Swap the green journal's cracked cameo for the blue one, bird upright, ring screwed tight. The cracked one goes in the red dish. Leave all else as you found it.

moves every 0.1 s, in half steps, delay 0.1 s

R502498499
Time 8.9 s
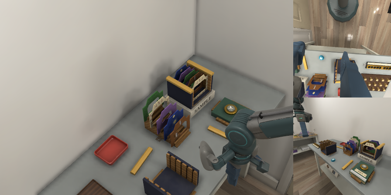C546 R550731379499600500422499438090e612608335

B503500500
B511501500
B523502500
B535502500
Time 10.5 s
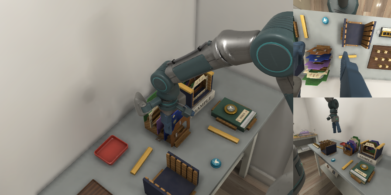C546 R502731432500600500422500438090e566608386

B517501500
hold
hold
hold
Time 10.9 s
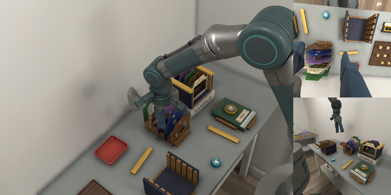C546 R498731436500600500422499438090e560608393

hold
hold
hold
hold
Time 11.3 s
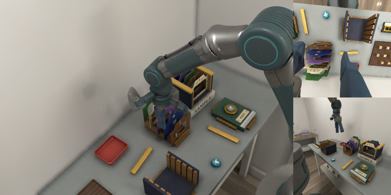C546 R498731436499600500422499438090e560608393

R524504516
R547514534498500501495
R578524557
R596530570498500504492
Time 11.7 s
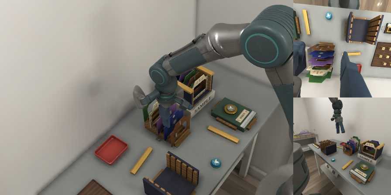C546 R506734442499600499422499438085e563608396

R606534578498500504500
R606534578498500504497
R606534578
R606534578498502501497
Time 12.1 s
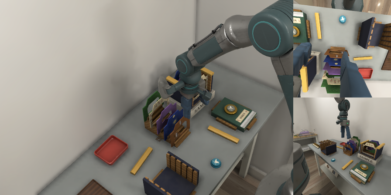C546 R524740456496600497422495438079e568609404

R607534577498502501500
R606536578499500503497
R606534578501500502500
R604534579500500500497
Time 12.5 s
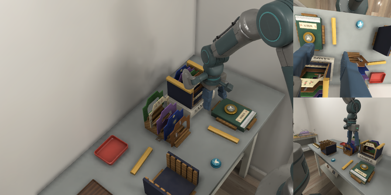C546 R545748473494600495422492438073e576613416

R602538575498500501500
R590544568
R560552543
R525552517502500499500
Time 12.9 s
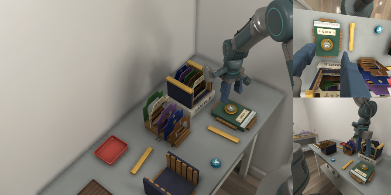C546 R564756488493600494422490438070e585620428

R501534502
hold
hold
R500496496
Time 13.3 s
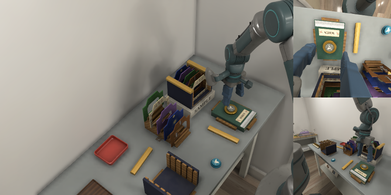C546 R565762489493600494422491438070e585625434

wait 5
R500496496
hold
R500496496
hold
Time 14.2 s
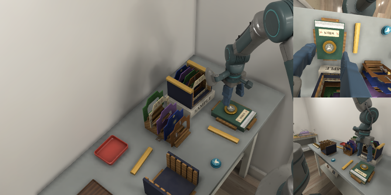C546 R565762488493600495422491438070e585624433

hold
R503514512500506500500
R506530525500510500500
R505548523500510500500
R503554508
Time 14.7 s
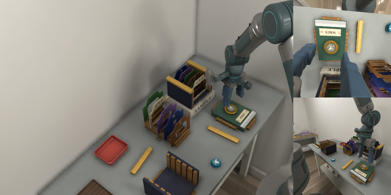C546 R566766492493600494419491442070e585627436

R501554497
R501548497
R499538498
R499528498
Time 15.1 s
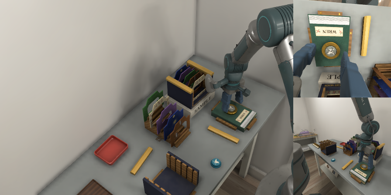C546 R566778492493600494419491443070e584636443

R499522498
R501520497
R501514497
hold
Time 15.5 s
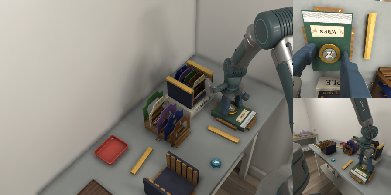C546 R566782492493600495419491443070e583638444

hold
hold
R499500498
R499502498
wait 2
R503498501
R505496504500500500460
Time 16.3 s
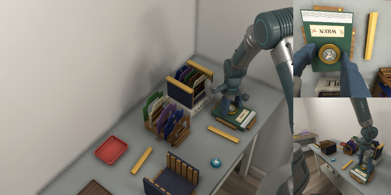C546 R566783493493600495419491443070e583639445

R505496504500500500460
R503496501500500500460
R501496497
R500496496500500500460
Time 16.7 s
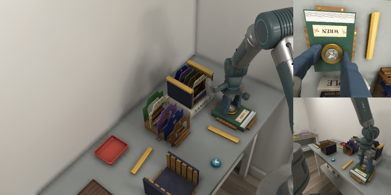C546 R567783494493600495419491443056e584639445

R500496496500500500490
R501496494500492500490
R507496489500452500490
R516496480500408500500
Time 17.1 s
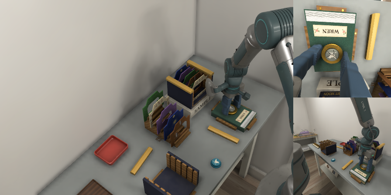C546 R567783493493600495421491439055e584639445

R523496481500382500500
R526496486498378501500
R531496492498376501500
R531496500500376500500
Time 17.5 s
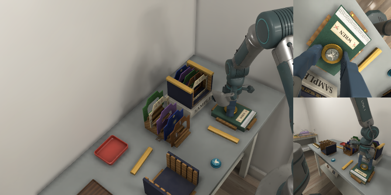C546 R572783490499600492499492400055e585638445

R529496505499376498500
R526496512499378498500
R523496518499378498500
R519496523500378500500
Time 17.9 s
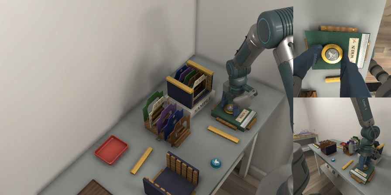C546 R578782493506600494575492434055e586639445

R513496528500376500500
R505496527502384499500
R501496521502418499500
R497496511502458499512
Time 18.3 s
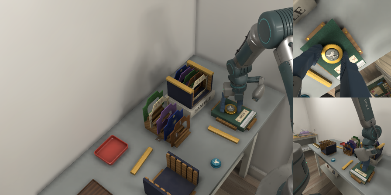C546 R580782497508600500600492504055e586639446

R498496504
hold
hold
R498496497502510499500
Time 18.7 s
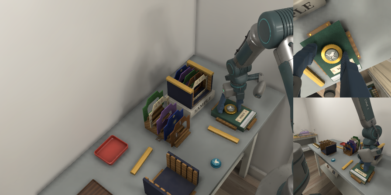C546 R580782498508600500599492510067e586639446

R500496486502548499500
R499496472502592499500
R494498464500620500500
R486498466500626500500
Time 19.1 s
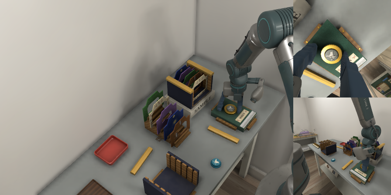C546 R580782495509600498595491470067e586639445

R480498472500624500500
R472498478500624500500
R468498483500624500500
R465496489500624500500
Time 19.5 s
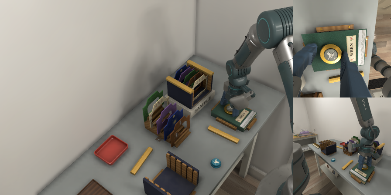C546 R576782490504600492538491408067e585638445

R467496497500622500500
R467498504503622501500
R469498510503622501500
R473498517500616500500
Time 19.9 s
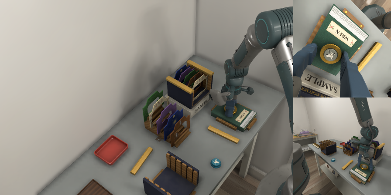C546 R569782490496600492456492411067e584638445

R486496516500582500500
R499498510501542502460
R504498502503514501460
R502498499500502500460
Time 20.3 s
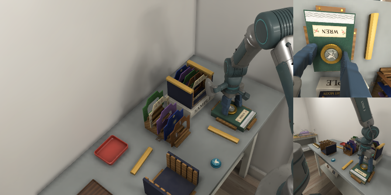C546 R567782493493600495419491443064e584639445

R499496498500498500460
R500496496500492500490
R507496489501452502490
R515496483500408500490
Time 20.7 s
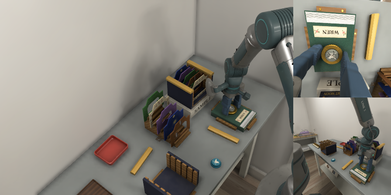C546 R567782493493600495421491440055e584639445

R523496483500380500500
R528496487500376500500
R529496494500376500500
R529496501499376498500
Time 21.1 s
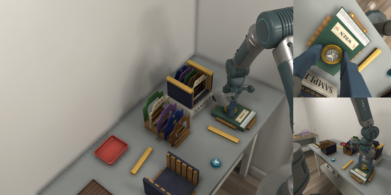C546 R572782490498600492488492401055e585638445

R528496506499376498500
R526496512500376500500
R522496517500376500500
R518496522502376499500
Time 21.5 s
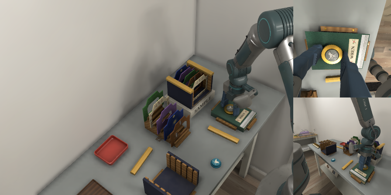C546 R577782492505600493567492427055e586638445

R512496526502376499500
R506496525502384499500
R502496518502418499500
R498496508502458499512
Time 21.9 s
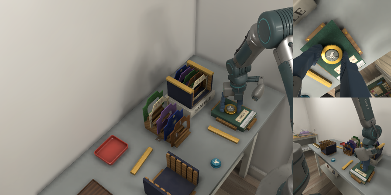C546 R580782498509600500600491504055e586639445

hold
hold
hold
R500498496500508500500
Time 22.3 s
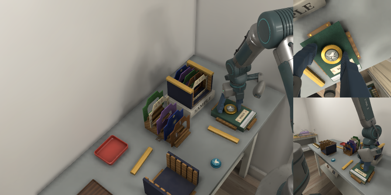C546 R580782498509600501599491510067e586639445

R502498485501548502500
R501498471501592502500
R496498464500620500500
R487498468500624500500
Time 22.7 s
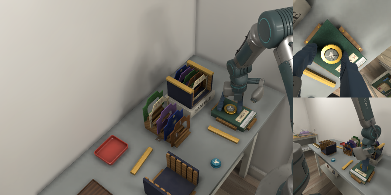C546 R580782495508600498595492470067e586639445

R477498472500624500500
R472496478500624500500
R469496481500624500500
R468496490500622500500
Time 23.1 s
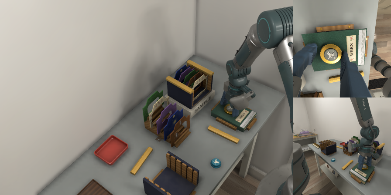C546 R576782490503600492538492408067e585638445

R465498496500622500500
R465498505500622500500
R469498510500624500500
R475496516500616500500
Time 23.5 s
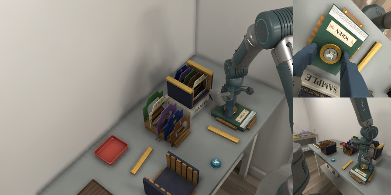C546 R569782490496600492456491411067e584638445

R486496516501582502500
R497498511503542501460
R503498505502514499460
R502498499500502500460
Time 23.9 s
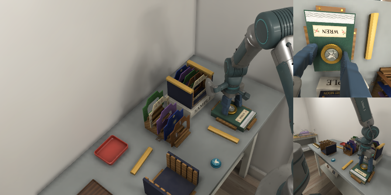C546 R567782493493600495418491443060e584639445

R501498497500498500490
R501498497500498500490
R499498498500500500490
hold
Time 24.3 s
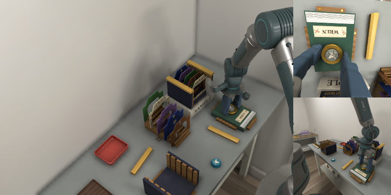C546 R567782494493600495419491443056e584639445

hold
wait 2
R507498489501452502500
R516498480501404502500
R523496481498376501500
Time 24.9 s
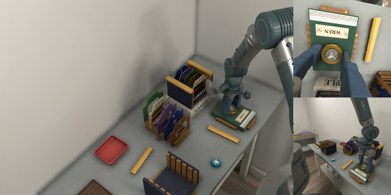C546 R568782492494600494440492421056e584638445

R528496487497376499500
R529498494499376498500
R531498500498376501500
R528496506497376499500
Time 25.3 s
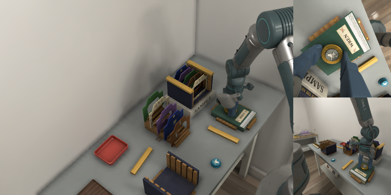C546 R574782491501600492520492402056e585638445

R526498512499378498500
R523498518499378498500
R517498523499376498500
R512498526501376497500
